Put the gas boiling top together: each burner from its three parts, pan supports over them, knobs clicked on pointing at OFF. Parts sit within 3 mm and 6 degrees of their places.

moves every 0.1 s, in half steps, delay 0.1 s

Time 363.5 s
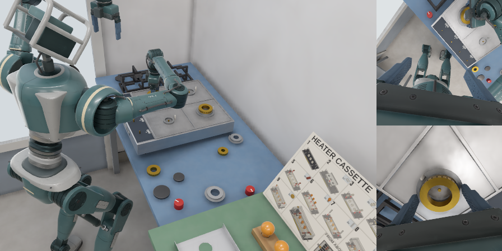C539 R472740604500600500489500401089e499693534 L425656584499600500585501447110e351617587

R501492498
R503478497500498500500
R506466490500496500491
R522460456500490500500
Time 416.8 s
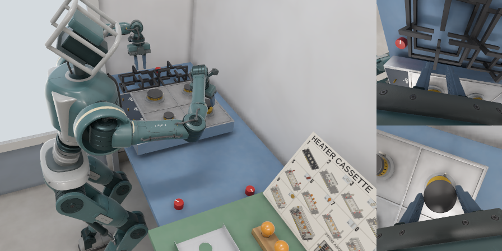C539 R535728579523591534582500443067e515694486 L450729648508598481592500538029e373682639

R506500505
L500500500500500500500
R501500498
R500500500503500500500 L500504500
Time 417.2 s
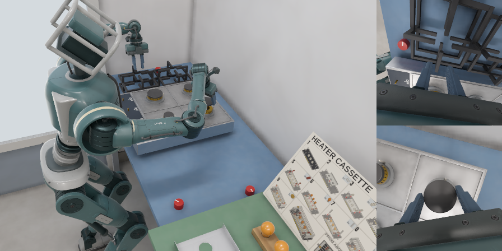C539 R536728580525591533581500441067e514693489 L448729648509598481592500540029e370682638

R499512502507500495500 L500526503500498500500
R499524502512500492500 L499548504
R499526502513500490500 L499556504
R499518502512500492500 L502548501
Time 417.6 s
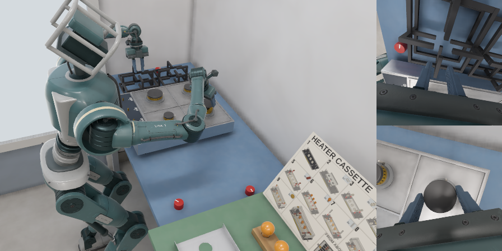C539 R536732581528588538581500441067e514696487 L448736649509598481591500541029e370683638

R499514502 L500534500500500500500
R497512500 L500518500500500500470
R498508496 L500508500
R495504493 L500504500
